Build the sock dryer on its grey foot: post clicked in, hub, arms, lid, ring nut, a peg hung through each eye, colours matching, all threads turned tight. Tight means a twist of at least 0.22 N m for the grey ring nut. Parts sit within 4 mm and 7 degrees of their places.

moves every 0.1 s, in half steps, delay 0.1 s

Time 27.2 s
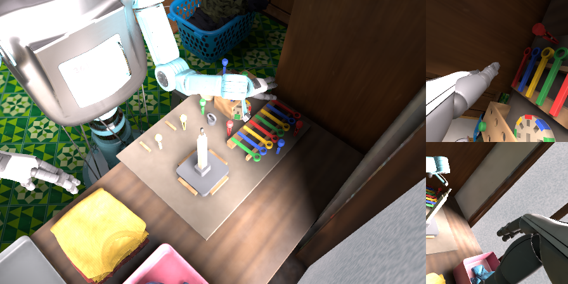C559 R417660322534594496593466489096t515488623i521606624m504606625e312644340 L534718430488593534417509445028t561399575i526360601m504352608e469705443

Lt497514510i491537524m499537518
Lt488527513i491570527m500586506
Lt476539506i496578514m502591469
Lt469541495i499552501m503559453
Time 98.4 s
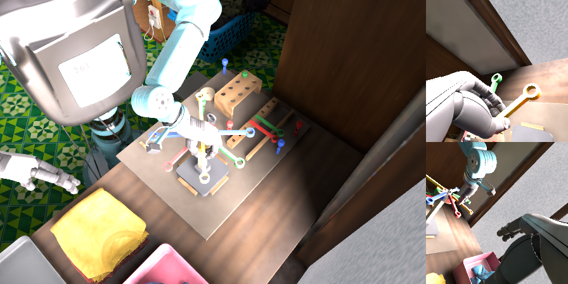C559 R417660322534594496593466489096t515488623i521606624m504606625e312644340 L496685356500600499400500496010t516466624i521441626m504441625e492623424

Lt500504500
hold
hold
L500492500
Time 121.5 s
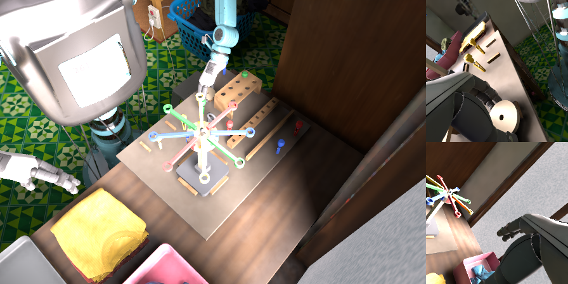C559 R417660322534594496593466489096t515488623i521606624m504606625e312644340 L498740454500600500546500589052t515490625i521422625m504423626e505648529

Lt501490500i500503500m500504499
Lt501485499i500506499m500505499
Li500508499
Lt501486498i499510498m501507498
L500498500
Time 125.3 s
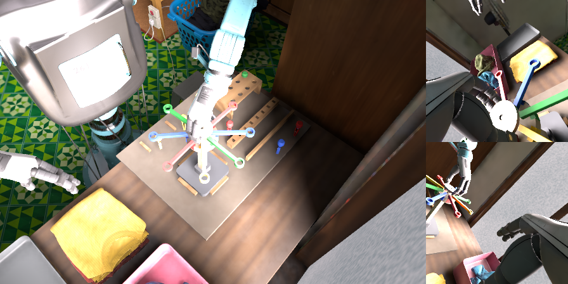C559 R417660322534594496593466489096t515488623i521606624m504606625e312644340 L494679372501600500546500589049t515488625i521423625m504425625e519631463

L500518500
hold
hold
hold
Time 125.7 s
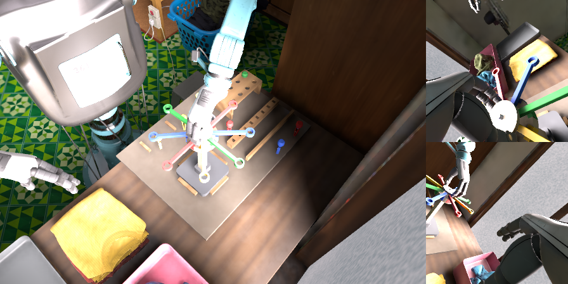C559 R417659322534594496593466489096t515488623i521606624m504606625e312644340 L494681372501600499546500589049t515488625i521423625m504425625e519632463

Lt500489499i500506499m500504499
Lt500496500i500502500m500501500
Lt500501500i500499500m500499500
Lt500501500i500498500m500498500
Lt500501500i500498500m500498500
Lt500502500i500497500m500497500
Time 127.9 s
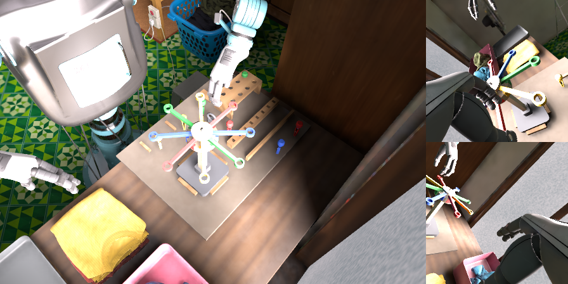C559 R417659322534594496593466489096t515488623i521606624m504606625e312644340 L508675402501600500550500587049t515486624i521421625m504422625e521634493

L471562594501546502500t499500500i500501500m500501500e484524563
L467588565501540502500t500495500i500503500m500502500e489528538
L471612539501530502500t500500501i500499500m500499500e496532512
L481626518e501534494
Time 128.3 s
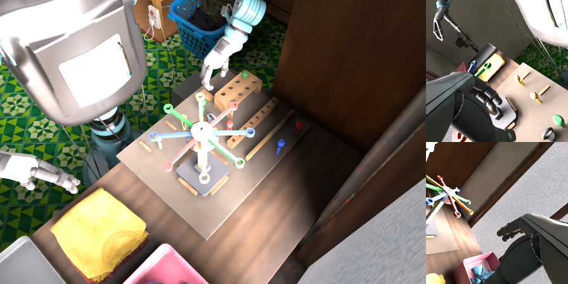C559 R417659322534594496593466489096t515488623i521606624m504606625e312644340 L503688422501600499572500569045t515484624i521424625m504424625e518640507

L491626504502506499500t500501500
L499616496
L504598492500500500500
L506570494
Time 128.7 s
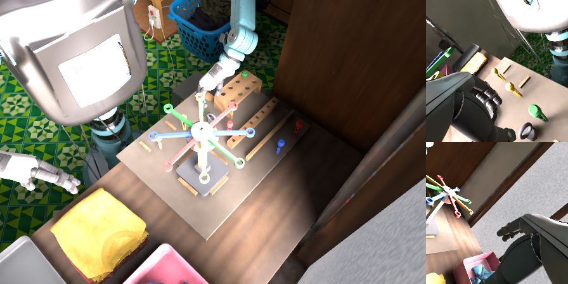C559 R417660322534594496593466489096t515488623i521606624m504606625e312644340 L501714424500600500577500563046t515483625i521423625m504423625e519647505

L504542495
L502518496
L502506499
hold
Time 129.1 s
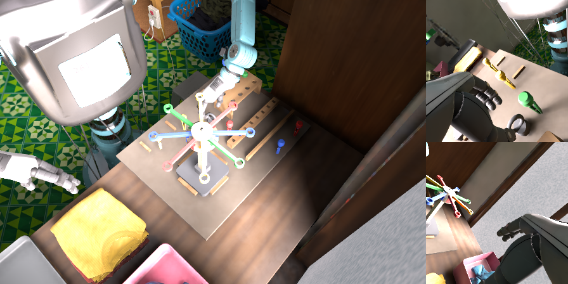C559 R417660322534594496593466489096t515488623i521606624m504606625e312644340 L501725423500600500577500564046t515484624i521423625m504423625e519651502

hold
L500510500
L500526500500502500500
L498542501498504501500e503510486
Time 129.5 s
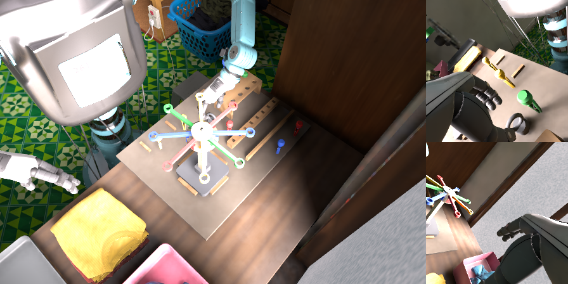C559 R417660322534594496593466489096t515488623i521606624m504606625e312644340 L502726423500600500577500564046t515484624i521423625m504423625e519652502

L497550499498504501500
L500552500
L500548500
L500536500
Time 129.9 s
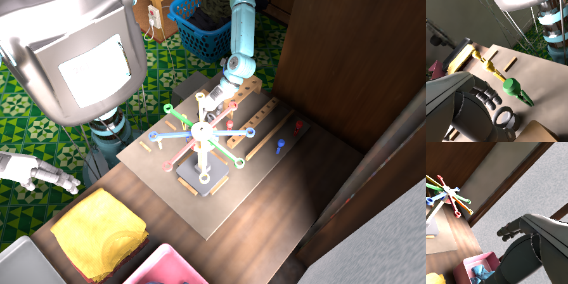C559 R417660322534594496593466489096t515488623i521606624m504606625e312644340 L501737423500600499579501562046t515484624i521423625m504423625e520655498

L500524500t500497500i500502500m500503500
L500512500t500495500i500505500m500505500
Lt500495500m500505500
Lt500495500i500504500m500505500
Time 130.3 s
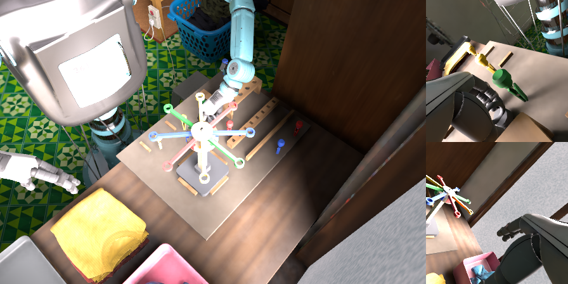C559 R417660322534594496593466489096t515488623i521606624m504606625e312644340 L501741423500600499579501562041t515482625i521426625m504426625e520658497

Lt500495500i500504500m500505500
L499502498t500495500i500504500m500505500
Lt500494500i500504500m500505500
Lt500494499i500504500m500505500
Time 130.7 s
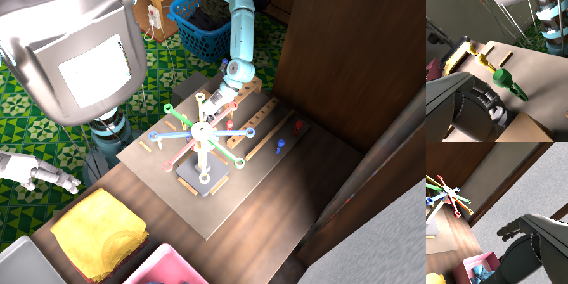C559 R417660322534594496593466489096t515488623i521606624m504606625e312644340 L501741423500600499579500562033t516479625i521431625m504432625e520658497

Lt499492499i500504500m500505500
Li500504500m500505500
Lt499499500i500505500m500505500
Lt500494499i500502499m500502499
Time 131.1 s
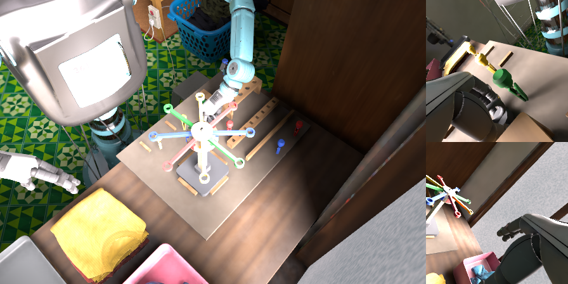C559 R417660322534594496593466489096t515488623i521606624m504606625e312644340 L501741423500600499579500562025t515477625i521435626m504438626e520658497

L500502500t501483496i500508498m500504498
Lt502473492i499513496m500506497
Lt502472491i499515495m500508497
Lt502472491i499517494m501510496
L500498500t503473491
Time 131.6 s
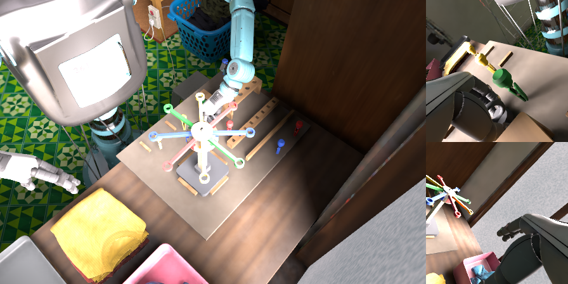C559 R417660322534594496593466489096t515488623i521606624m504606625e312644340 L501741423500600499579501562022t515474624i521436625m504438625e520658497

L500488500
L502470499
L503440501t502480495i499513496m500507497
L506412501t502481495i499512496
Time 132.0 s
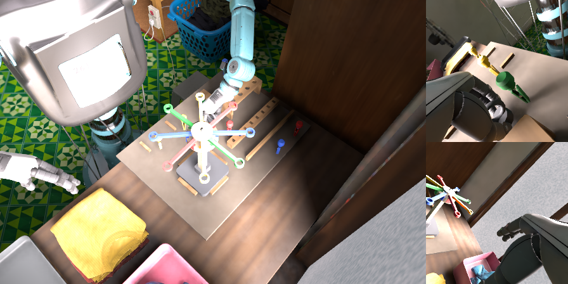C559 R417660322534594496593466489096t515488623i521606624m504606625e312644340 L501738423500600499578501562022t515474624i521436625m504439625e520656498

L514390500500492500500e498452533
L523378499500478500500t502478493i499514495m501508497
L531374499500460500500t503475492i499515494
L535374498500444500500t503473491i499517494m500509496
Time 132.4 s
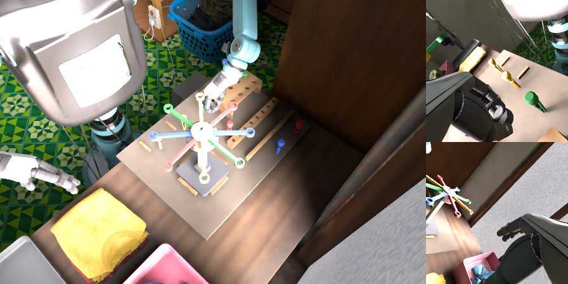C559 R417660322534594496593466489096t515488623i521606624m504606625e312644340 L504716423500600499574501567022t515474624i521436625m504439625e519648505

L534376494501430502500
L530376487501420502500
L518376476501414502500
L501380466500412500500e506462487
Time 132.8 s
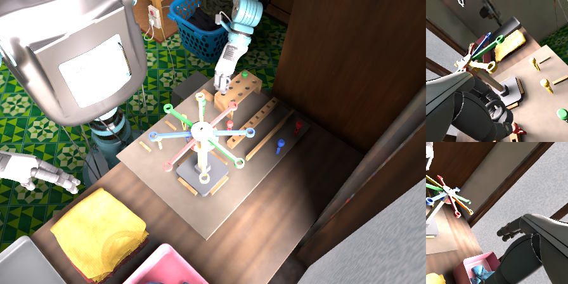C559 R417660322534594496593466489096t515488623i521606624m504606625e312644340 L511690422501600500534500594022t515474624i521436625m503439625e515641515

L483394453500412500500e513448455
L469408443498412501500
L455424429499412503500
L442438413498410501500
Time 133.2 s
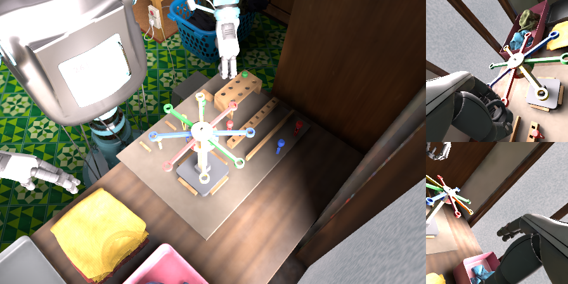C559 R417660322534594496593466489096t515488623i521606624m504606625e312644340 L509667413501600500471500596022t515474624i521436625m503439625e518631506

L440464399498410501500e487410319
L443492386498414501500e459424306
L458524386500422500500
L474550392500432500500
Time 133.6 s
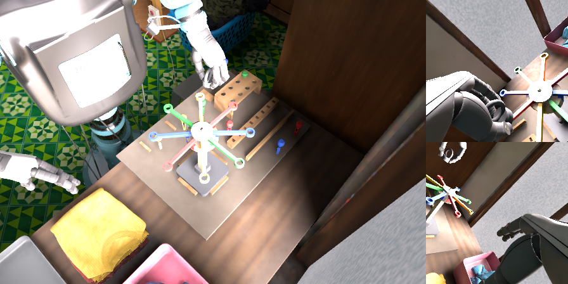C559 R417660322534594496593466489096t515488623i521606624m504606625e312644340 L498658392500600501420500559022t515474624i521436625m503439625e516614470

L489562416497450499500
L502564441497466499500
L503552469498482501500
L502538489
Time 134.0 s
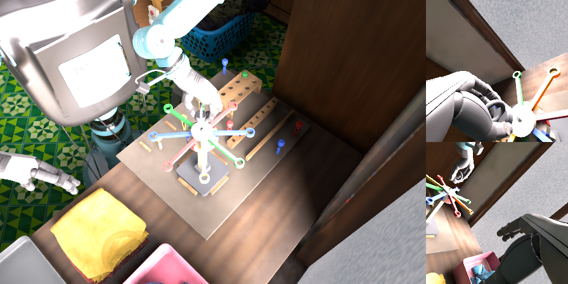C559 R417660322534594496593466489096t515488623i521606624m504606625e312644340 L495670374501600501403500524022t515474624i521436625m503439625e506616443

L501522497500498500500
hold
hold
hold
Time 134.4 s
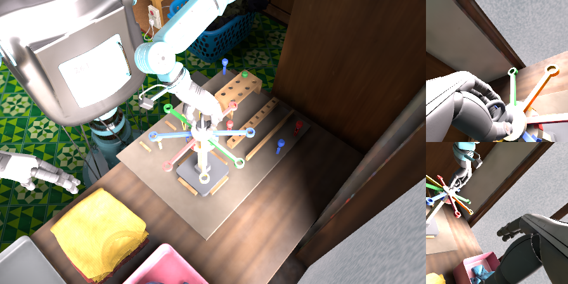C559 R417660322534594496593466489096t515488623i521606624m504606625e312644340 L495675372500600501402500521022t515474624i521436625m503439625e506619441

L499500503494502499500
L499502503491502497500
L499504503489502495500
L498504501491500497500
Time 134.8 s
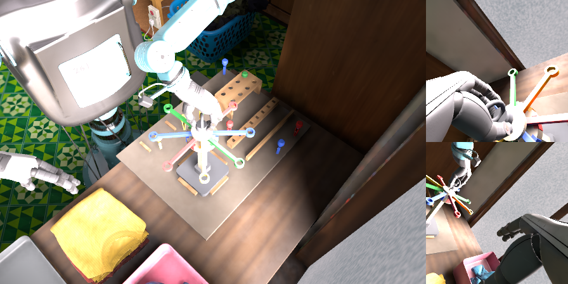C559 R417660322534594496593466489096t515488623i521606624m504606625e312644340 L495675372501600497402502521022t515474624i521436625m503439625e507619442

L498508501494500499500
L500510500e500500500
L501510502e499500498
L500508500e499500498
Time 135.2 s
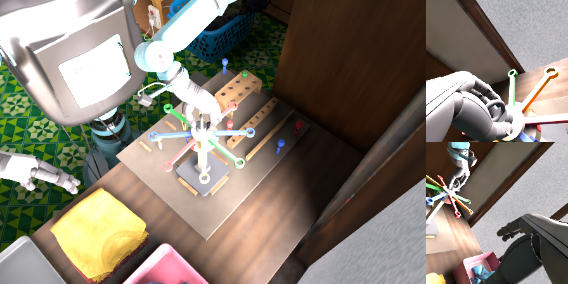C559 R417660322534594496593466489096t515488623i521606624m504606625e312644340 L495677372503600493402505522021t515474624i521436625m503439625e507620443

L500512500
L500514500500504500500
L501512502502524499500
L501512502503546501500
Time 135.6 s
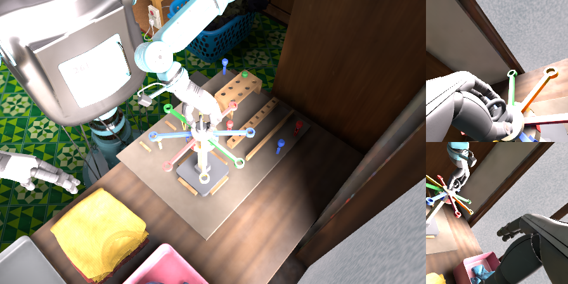C559 R417660322534594496593466489096t515488623i521606624m504606625e312644340 L495677372504600492403505522021t516474624i521436625m503439625e507619443

L501512502503570501500
L501512502501588502500e542516578
L501512502501600502500e542520588
L501512502500604500500t500474491i499518493e533526579
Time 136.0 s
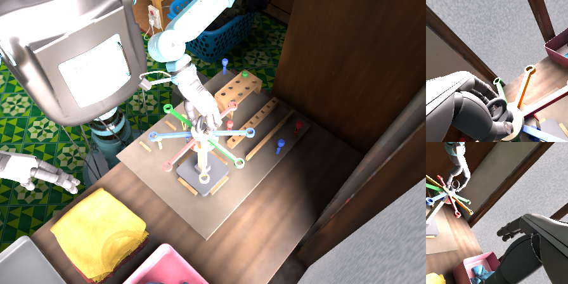C559 R417659322534594496593466489096t515488623i521606624m504606625e312644340 L495677372500600492423505564021t517474624i521436625m503440624e514621454

L503512501500598500500
L503512501500586500500
L503512501500554500500
hold
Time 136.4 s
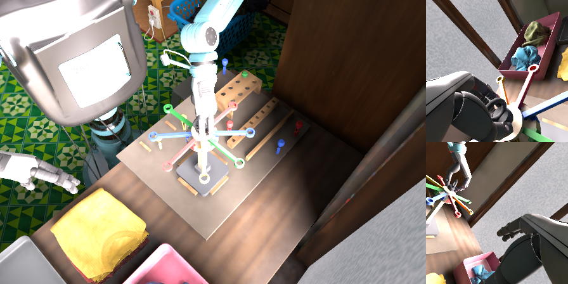C559 R417660322534594496593466489096t515488623i521606624m504606625e312644340 L495677372495600494481505598021t516474624i521436625m503440624e519626467

hold
hold
L503504501
L503496501501500502500
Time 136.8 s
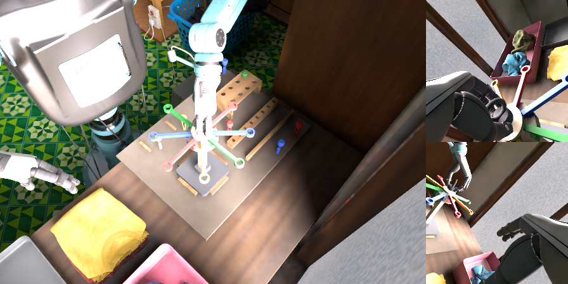C559 R417660322534594496593466489096t515488623i521606624m504606625e312644340 L495677372495600494490506599021t516474624i521436625m503440624e520627468

L504494499501502509500
L504494499501504516500t501477493i499516495m501507498
L503498501502502513500t501481495i499513496m501506498
L502498499
